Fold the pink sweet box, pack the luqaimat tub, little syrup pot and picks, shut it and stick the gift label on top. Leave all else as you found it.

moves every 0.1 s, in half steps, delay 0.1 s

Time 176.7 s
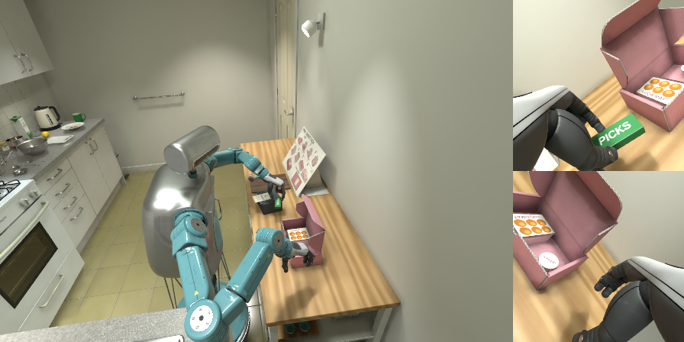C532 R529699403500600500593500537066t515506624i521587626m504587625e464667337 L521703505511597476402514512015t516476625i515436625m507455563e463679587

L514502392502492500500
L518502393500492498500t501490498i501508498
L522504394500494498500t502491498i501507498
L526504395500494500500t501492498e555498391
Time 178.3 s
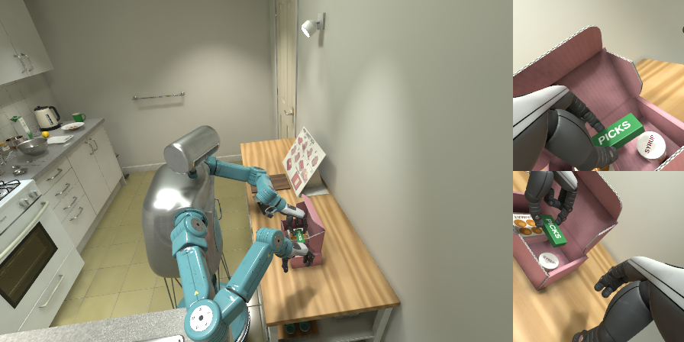C532 R529699403500600500593500537066t515506624i521587626m504587625e463666337 L539706451515597479401514495015t516475624i515435626m507456565e495682531

L524522493496464499500e506482466
L518532494496464499500e504484464
L512540492496464501500e501490461
L508550494496466501500e498492463
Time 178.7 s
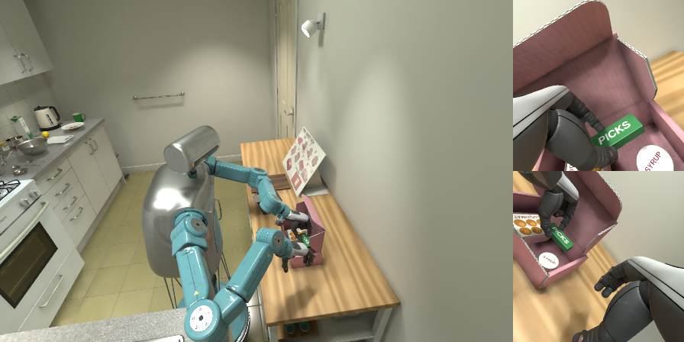C532 R529699403500600500593500537066t515506624i521587626m504587625e463666337 L544711449520596481406513469015t516475624i515435626m507456566e495680523

L503556495498470500500e496502464
L500554498498480500500e493514476
L500548500
L500536500500500500500
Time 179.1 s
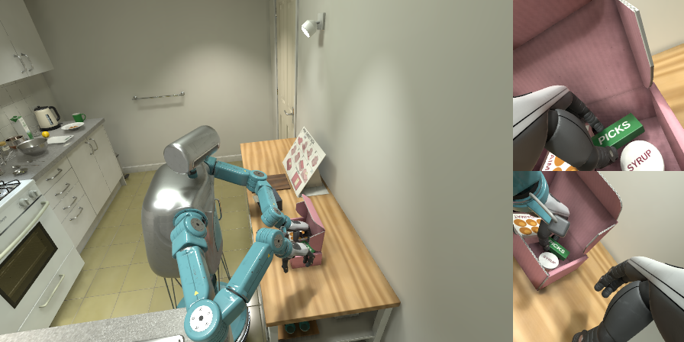C532 R529699403500600500593500537066t515506624i521587626m504587625e463666337 L545723449523596483413512452015t516475624i515435626m507456566e494680516

L500524500m500500501
L500514500
hold
Lt500494499i501507498
Lt500493499i502509498m500500499
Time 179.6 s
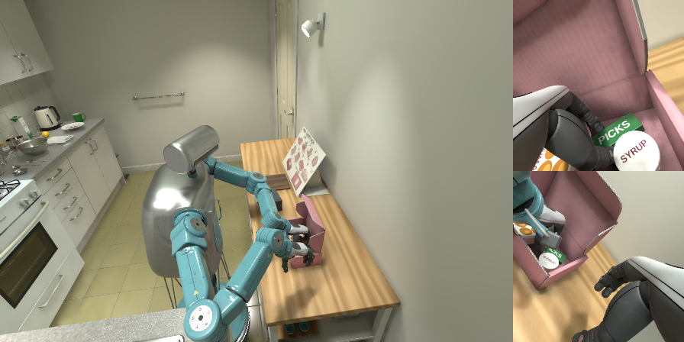C532 R529699403500600500593500537066t515506624i521587626m504587625e463666337 L545727449523596483413512452015t516475624i515434626m507456567e493683516

L500500500t500492499m500499498
Lm500500497
Lm500499498
Li501509497m500500498
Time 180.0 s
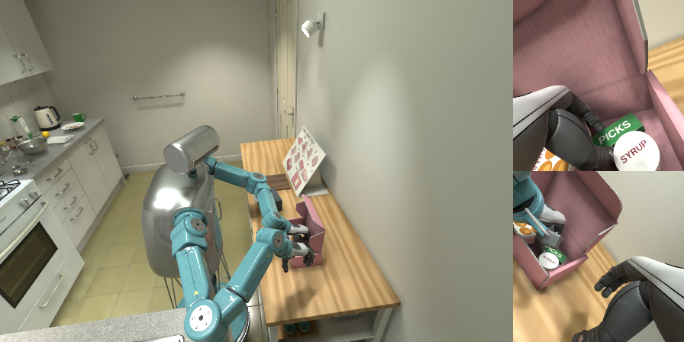C532 R529699403500600500593500537066t515506624i521587626m504587625e463666337 L545727449523596483413512452015t516475624i516435626m507456564e493683516

Lt500493499i501508498
L500502500t500497499i500503499m500501500
L500504500t500500499i500499500m500500501
Lt500501500i500499500
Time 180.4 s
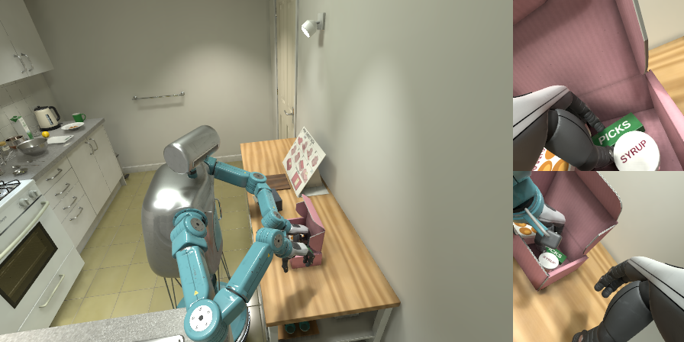C532 R529699403500600500593500537066t515506624i521587626m504587625e463666337 L545727449523596483413512453015t516475624i515434626m507456563e493683516

Lt500502500i500498500
Lt500503500i500498500
Lt500506500i501496500m500500501
Lt499506501i500495500m500501505
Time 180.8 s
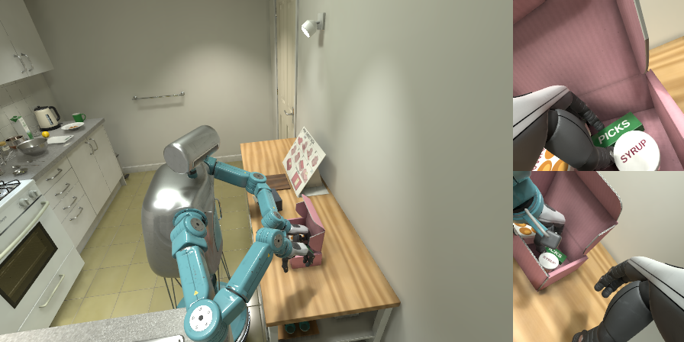C532 R529699403500600500593500537066t515506624i521587626m504587625e463666337 L545727449523596483413512453018t517476624i515431626m507455564e493683516

Li500497500m500501507
Lt498506501m499501507
Lm499500505
Lt497505500
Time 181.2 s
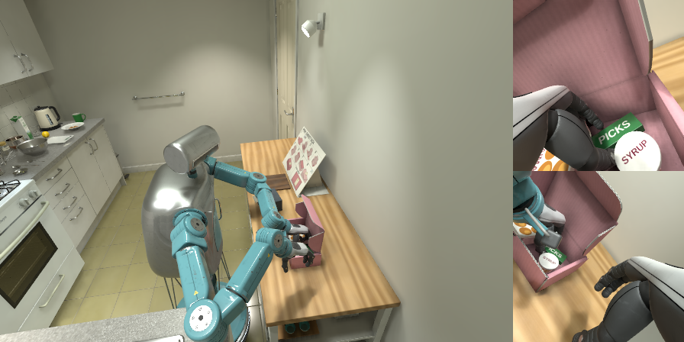C532 R529699403500600500593500537066t515506624i521587626m504587625e463666337 L545727449523596483413512453022t516479625i516428626m506457572e493683516

L500504500m500500502
L500484500
L500458500
L500438502502508500500t500498500e515454514
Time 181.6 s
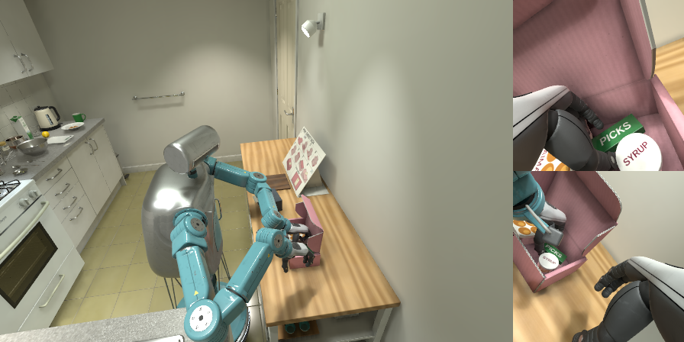C532 R529699403500600500593500537066t515506624i521587626m504587625e463666337 L545724448523596483413512453026t514483624i516428626m506457574e493683516

L497436503502520500500t501495500e521442527
L495442505502530498500e515452540
L490450508504534499500
L484460509504536501500
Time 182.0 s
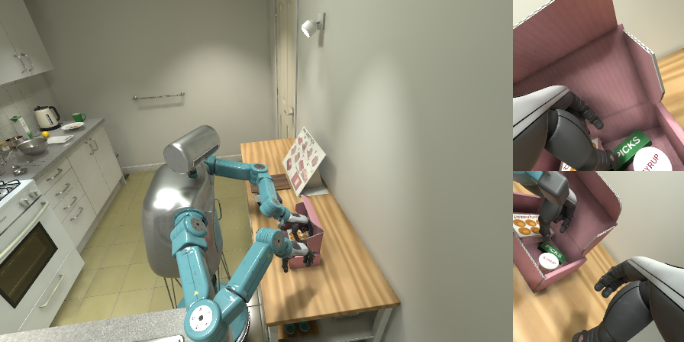C532 R529699403500600500593500537066t515506624i521587626m504587625e463666337 L544711449520596481406513467022t515479625i516428626m506457574e497673521

L480470508504538501500
L476480505504538501500
L472488504504536499500
L479494501502526498500
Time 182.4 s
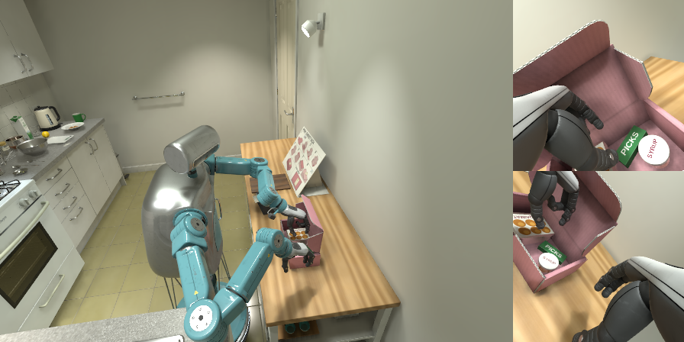C532 R529699403500600500593500537066t515506624i521587626m504587625e463666337 L539705451515597479401514495021t515479624i516428626m506457574e497669531

hold
hold
hold
R522462501505506507500 L483498521t500501500i499499500e500494520
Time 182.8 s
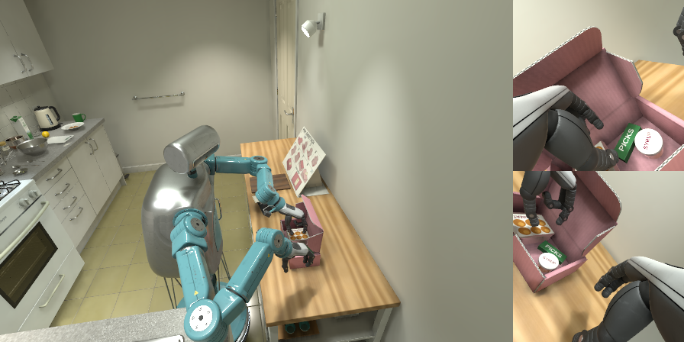C532 R529699403500600500593500537066t515506624i521587626m504587625e463666337 L537705451514597479401515503021t515479624i516428626m506457574e497669535

R547426500509512514500 L466494542t500505500i499495500e495492542
R568418507511514517500 L464494551
R577428511511514517500 L464494551500500502500
R584436517509512514500 L464494551
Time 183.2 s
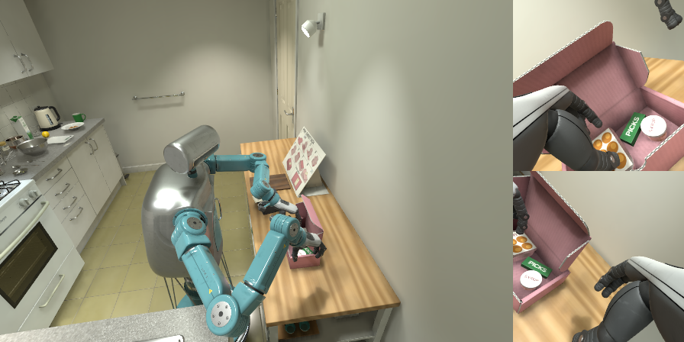C532 R539685404490599507595507530066t515506624i521587626m504587625e476670343 L531704459514597478401515503027t515483624i515423626m506457574e496668542

R586442526509512514500 L467494554497498503500
R586450538509512514500 L471494557495498505500
R581456549509514514500 L474496560493496505500e475500564
R567468568509514514500 L478498561491496504500e469500567
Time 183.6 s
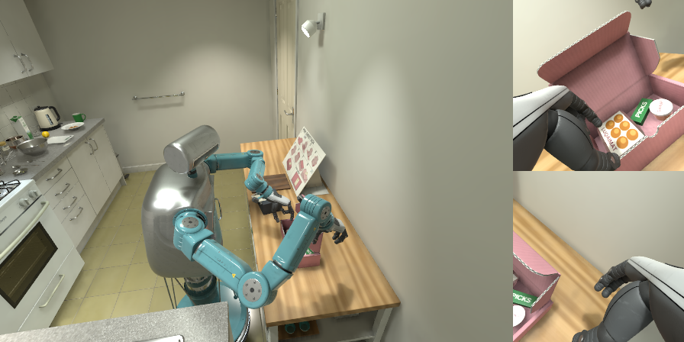C532 R557673411480597516596517522066t515506624i521587626m504587625e496667360 L524702471512596476401512501029t515483624i515423626m506457574e492669554

R549482585508514512500 L482498560490496506500e464502568
R523496597505510507500 L490500561488494508500
R501506603 L501506558486494509500
R491508605 L520512539484494509500
